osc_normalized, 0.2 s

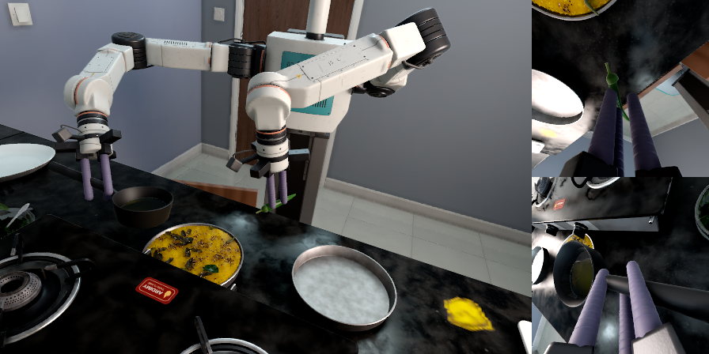R 708 -406 95, 60 40 -69, 62 -78 9, 33. L 615 -29 94, -5 16 -99, -77 -64 -6, 20. Camera 1270 8 518, -87 -9 -49, -15 98 10

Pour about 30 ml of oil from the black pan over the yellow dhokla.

[0.121, 0.119, 0.039, -0.015, -0.054, 0.096, 1.00, 0.095, 0.256, 0.026, 0.050, 0.037, -0.213, 0.70]
